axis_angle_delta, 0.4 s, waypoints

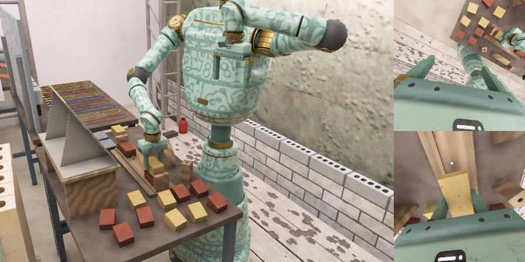R 403 -35 95, -1 1 -100, -96 26 1, 50. L 317 263 504, 0 0 -100, 0 -100 0, 110. Base. Camera 1200 895 800, -69 -60 -41, -67 75 2

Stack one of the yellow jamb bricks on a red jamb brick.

right position: 0.2 0.7 -0.3; rotation: -0.15 -0.99 0.02 0.7; gripper: 4.2
left position: 0.0 0.0 0.0
base: 0.0 0.0 0.0
